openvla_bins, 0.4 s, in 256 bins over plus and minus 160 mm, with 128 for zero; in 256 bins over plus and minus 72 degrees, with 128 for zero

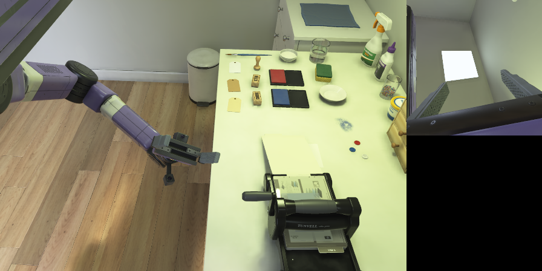R -27 31 737, 36 -7 -93, 89 32 32, 110. Camera 863, -1 -70 -71

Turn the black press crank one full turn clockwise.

148 149 141 73 105 177 255
